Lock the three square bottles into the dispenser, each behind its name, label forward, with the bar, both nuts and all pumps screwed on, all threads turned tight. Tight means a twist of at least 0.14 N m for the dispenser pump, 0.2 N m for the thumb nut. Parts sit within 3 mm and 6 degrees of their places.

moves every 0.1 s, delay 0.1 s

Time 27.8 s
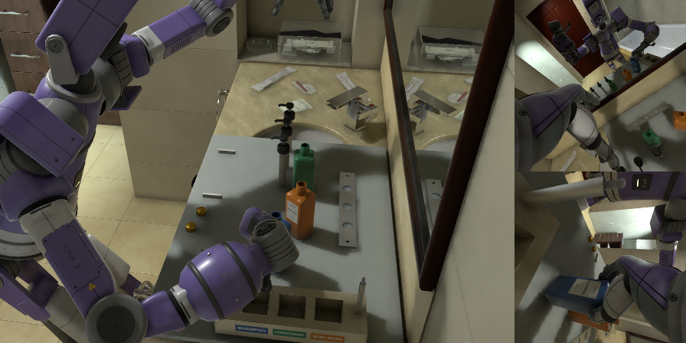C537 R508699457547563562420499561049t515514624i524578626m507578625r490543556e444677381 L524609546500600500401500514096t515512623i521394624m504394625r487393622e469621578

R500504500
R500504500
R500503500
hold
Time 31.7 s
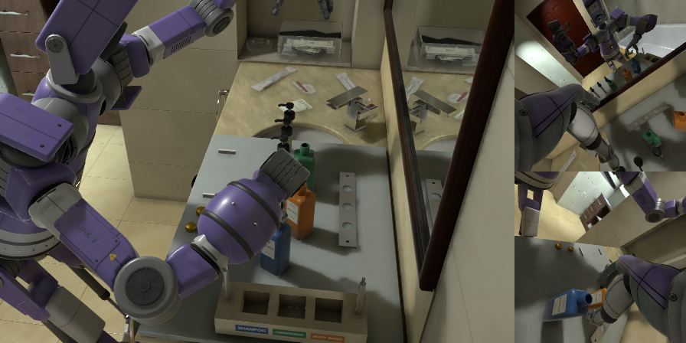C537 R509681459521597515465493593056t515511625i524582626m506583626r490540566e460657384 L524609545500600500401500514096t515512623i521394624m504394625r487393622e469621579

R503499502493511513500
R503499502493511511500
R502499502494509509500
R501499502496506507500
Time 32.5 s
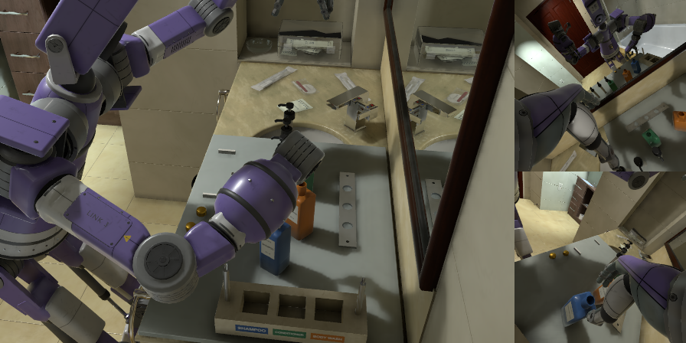C537 R510680459499600500486500599056t515511625i524582626m506583626r490540566e465653389 L524609546500600500401500514096t515512623i521394624m504394625r487393622e469621579

R498523500t500505500i500496500m500494500
R498526500
R499521500500501499500i500495500m500494500
R500512500t500504500i500494500m500494500
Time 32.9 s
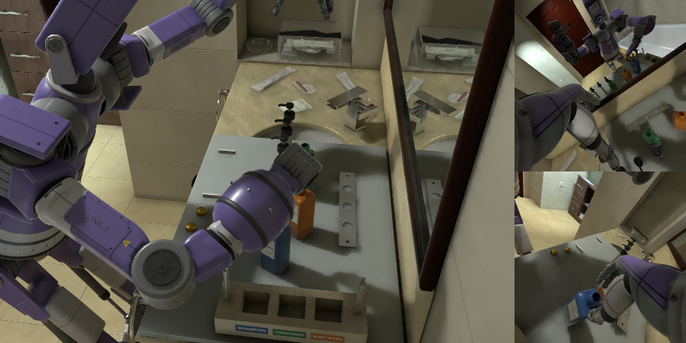C537 R509689459500600500486500599048t515515625i524579626m506578626r490540566e463658389 L524609546500600500401500514096t515512623i521394624m504394625r487393622e469621579

Rt500504500i500494500m500494500
Rt500504500i500494500m500494500
R500500500t500504500i500493500m500494500
Rt500505500i500493500m500494500
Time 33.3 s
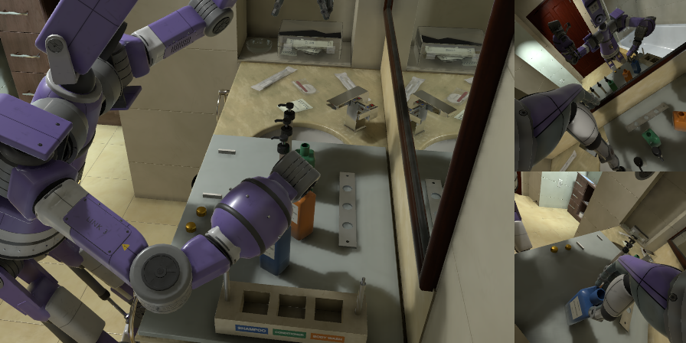C537 R509691459500600500487500599037t515519625i524572626m506570626r490540566e462659389 L524609546500600500401500514096t515512623i521394624m504394625r487393622e469621579

Rt500505500i500493500m500494500
Rt500505500i500493500m500494500
Rt500505500i500493500m500494500
Rt500506500i500493500m500494500
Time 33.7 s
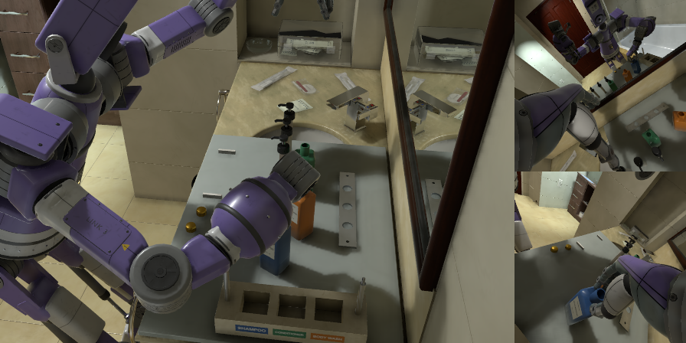C537 R509691459500600500487500599023t515525625i524563626m506563626r490540566e462659389 L524609546500600500401500514096t515512623i521394624m504394625r487393622e469621579

Rt500506499i500493499m500494499
Rt500502499i499497499m500498499
Rt500509498i499495498m500496498r500501499
R500499500t501516496i498493498m499494497r500500497
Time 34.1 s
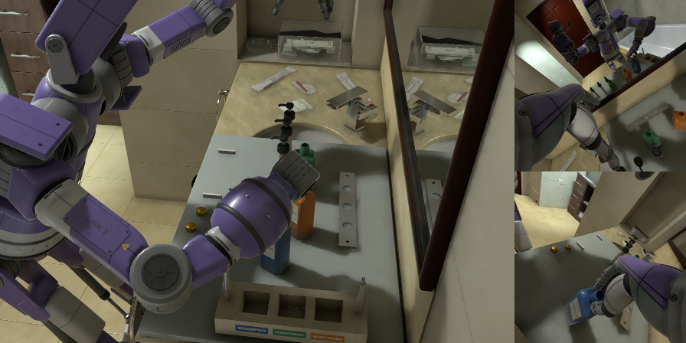C537 R509691459500600500487500599018t515526625i524559626m506559626r490540566e462659389 L524609546500600500401500514096t515512623i521394624m504394625r487393622e469621579

R500491500t502520494i498492497m499492496
R500480499r500500497
R498468495i498489496m500491496r500500497e503482494
R495461490500499500500
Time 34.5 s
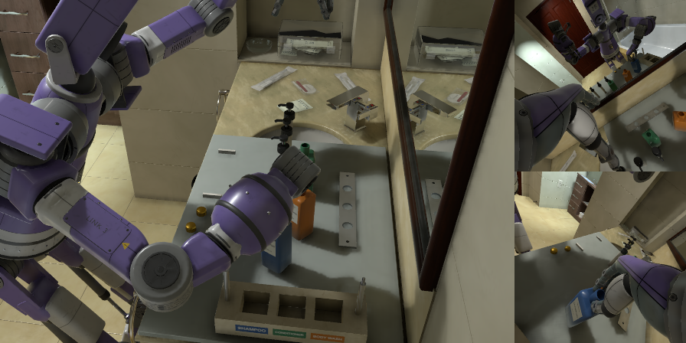C537 R509685459500600500487500599015t515529624i524559626m506559625r490540562e463655388 L524609546500600500401500514096t515512623i521394624m504394625r487393622e469621579

R493466485499495500500r500500497
R491475482497491500500
R490484479496487499500r500501497
R489490477495485498500
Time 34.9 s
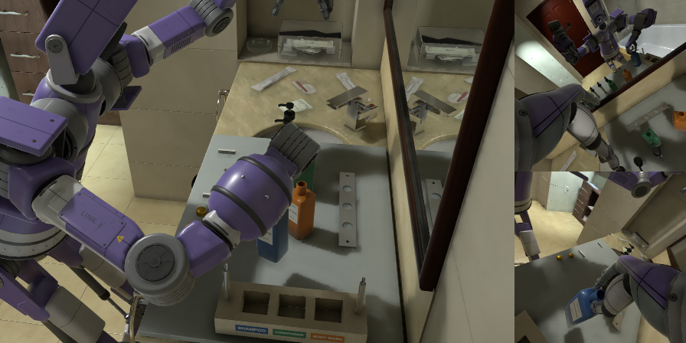C537 R506672452501600497478503597015t515528624i524558626m506559625r490540559e463648384 L524609546500600500401500514096t515512623i521394624m504394625r487393622e469621578

R486494474495483498500
R485497471494483498500r500501499
R485501470494484498500
R486503471495484498500e490491485
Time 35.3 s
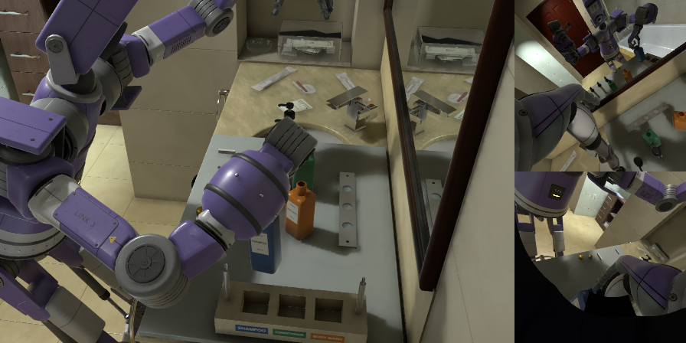C537 R500670440507599490455512589015t515528624i524558626m506559625r490542557e460646380 L524609546500600500401500514096t515512623i521394624m504394625r487393622e469621578

R487506473495484499500r500501499e489487484
R488509477495486499500e489487485
R491512484497492499500e490492488
R495513490499497500500e492498492
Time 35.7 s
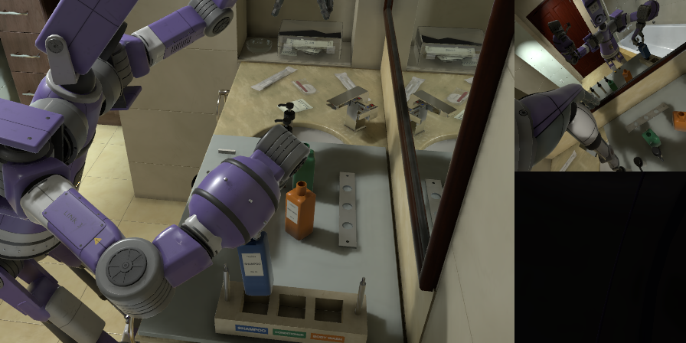C537 R495673429512598486438519576015t515528624i524558626m506559625r490543556e455642373 L524609546500600500401500514096t515512623i521394624m504394625r487393622e469621578

R498508495
R499504498
R500501500
hold
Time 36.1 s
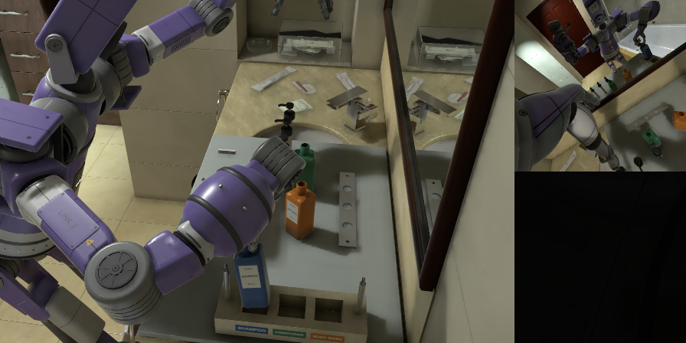C537 R494676427512598486437519575015t515528624i524558626m506559625r490543556e454642372 L524609545500600500401500514096t515512623i521394624m504394625r487393622e469621579

hold
hold
R500501500499501500500
R501502500499503501500
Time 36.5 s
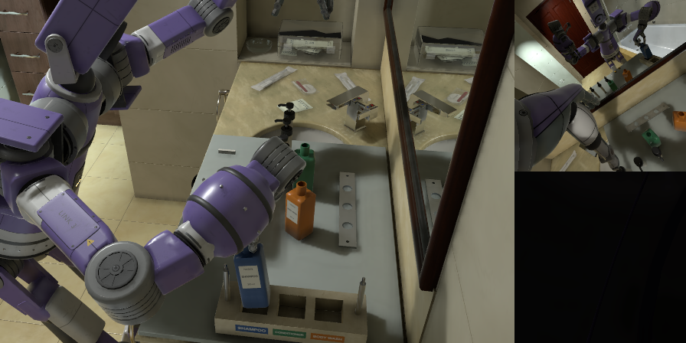C537 R494676427512598485437519576015t515528624i524558626m506559625r490543556e454642372 L524609546500600500401500514096t515512623i521394624m504394625r487393622e469621579

R501504500
R500505500500501500500
R500505500
R500505500
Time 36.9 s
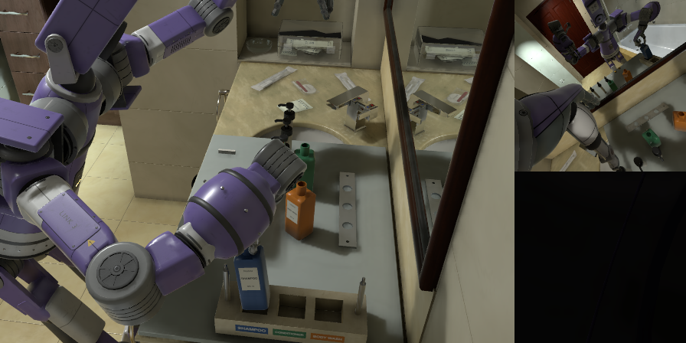C537 R494678427511598484439519577015t515528624i524558626m506559625r490543556e454643372 L524609546500600500401500514096t515512623i521394624m504394625r487393622e469621579

R500504501
R499502502501500501500
R498501502
R498501502501500501500
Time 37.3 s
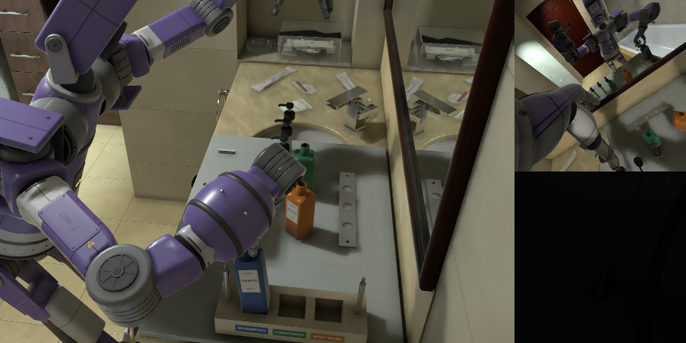C537 R494679428510598485439518577015t515528624i524558626m506559625r490543556e454644372 L524609546500600500401500514096t515512623i521394624m504394625r487393622e469621579

R499501501502500501500
R501501499502500501500
R502502497502500502500
R503502496502500502500
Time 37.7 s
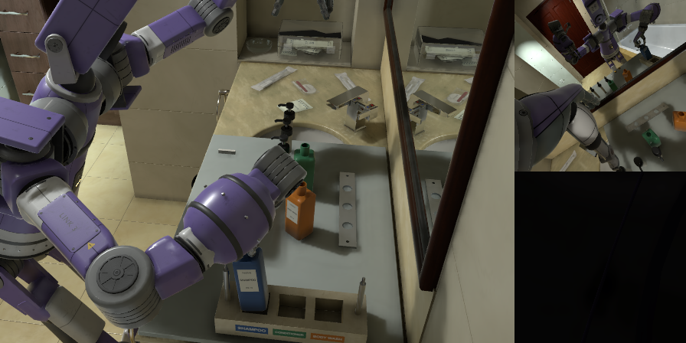C537 R494680428509599487439515578015t515528624i524558626m506559625r490543556e454645372 L524609546500600500401500514096t515512623i521394624m504394625r487393622e469621579

R503502497502500502500
R502502497502500502500
R502503497502500501500
R503503496502500501500
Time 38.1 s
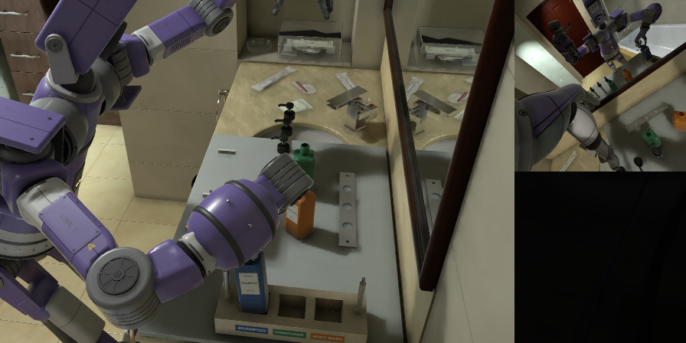C537 R495681426505599491438511578015t515528624i524558626m506559625r490543556e453646372 L524609546500600500401500514096t515512623i521394624m504394625r487393622e469621579

R503503496502500502500
R503503496502500502500
R503503497502500501500
R503503496502500501500
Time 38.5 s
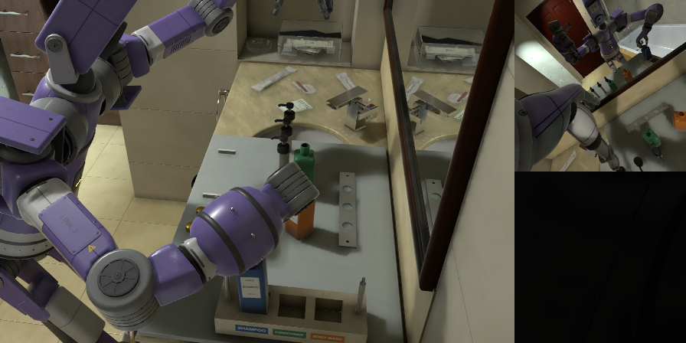C537 R496682425503600494438507578015t515528624i524558626m506559625r490543556e453646372 L524609546500600500401500514096t515512623i521394624m504394625r487393622e469621579

R503503496502500502500
R503504496502500502500
R502504497502500501500
R501504498
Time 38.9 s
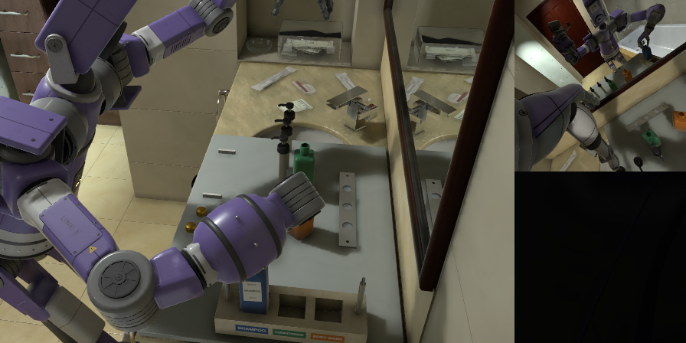C537 R497684423501600497438503578015t515528624i524558626m506559625r490543556e453648373 L524609546500600500401500514096t515512623i521394624m504394625r487393622e469621579

R501504499
R501504499500500501500
R501504499
R501505499501500501500
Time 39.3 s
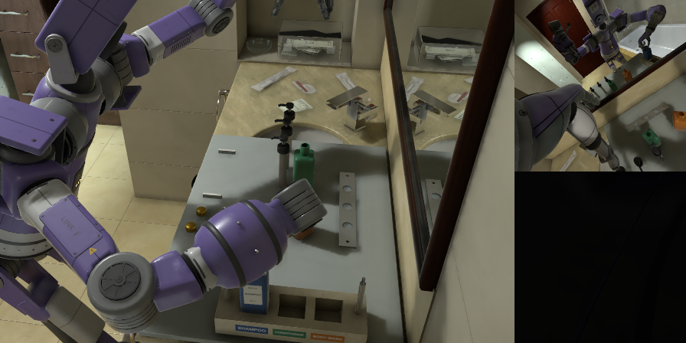C537 R498686423500600498438502578015t515528624i524558626m506559625r490543556e453648373 L524609546500600500401500514096t515512623i521394624m504394625r487393622e469621579

R501505499
R501504499
R501503499
hold
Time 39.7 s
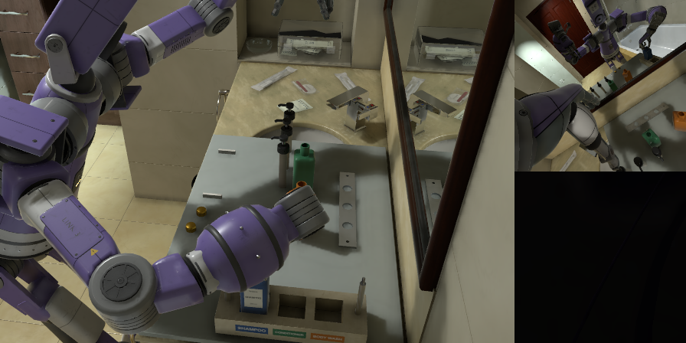C537 R498687423499600499438500578015t515528624i524558626m506559625r490543556e453649373 L524609546500600500401500514096t515512623i521394624m504394625r487393622e469621579

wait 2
Rt501509498i499494498m500496498
Rt500501500i500499500m500499500
Rt500499500i500501500m500501500
Rt500499500i500502500m500502500
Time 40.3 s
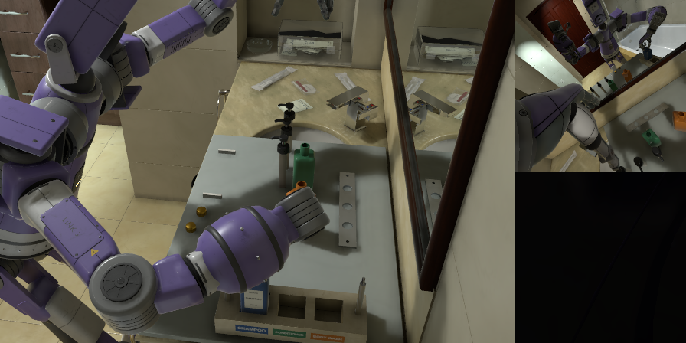C537 R498688422499600499438501579018t515526625i525560626m506560626r490543556e453649373 L524609546500600500401500514096t515512623i521394624m504394625r487393622e469621579

Rt500499500i500503500m500503500
Rt500498500i500503500m500503500
Rt500492500i499511500m500511500r500499504
Rt500488500i499515500m500515500r500499505
Rt500484500i499518500m500518500r500499506
